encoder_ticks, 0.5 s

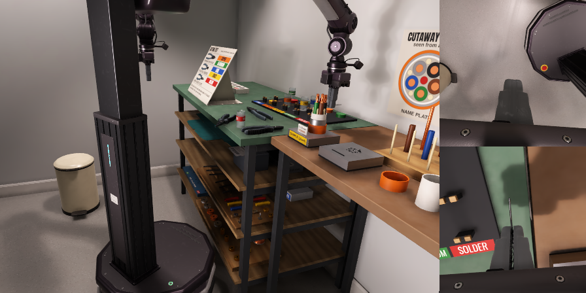R joints 63 62 -90 59 -62 1 121, 470 -511 942, 0 0 -100, -54 -84 0, 2. L joints 74 82 -121 134 -55 -32 103, 227 284 979, 0 0 -100, -49 -87 0, 0. Torso joints 929. Base. Camera -663 -926 1187, 71 61 -35, 65 -76 2
2765,2751,1019,2725,1338,2063,3421,2,2894,2980,677,3574,1426,1685,3221,0,929,0,0,2048

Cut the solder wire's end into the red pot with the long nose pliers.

2766,2750,1019,2726,1337,2062,3423,5,2894,2981,677,3571,1427,1688,3218,0,929,-23,-33,1886
